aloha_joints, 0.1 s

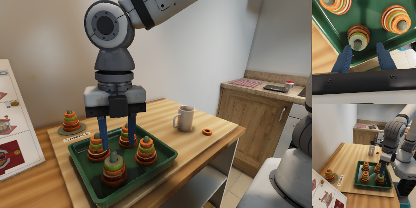R joints -49 17 104 0 59 71, 380 371 112, 0 0 -100, -38 -92 0, 45. Torso joints 457. Base. Camera 120 501 306, 69 -63 -34, -66 -75 4
[-0.858, 0.302, 1.820, 0.003, 1.021, 1.247, 0.41, 0.457, 0.000, 0.000, 0.000]

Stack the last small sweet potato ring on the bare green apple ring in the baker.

[-0.799, 0.200, 1.885, 0.007, 1.060, 1.116, 0.41, 0.456, 0.000, 0.000, 0.000]
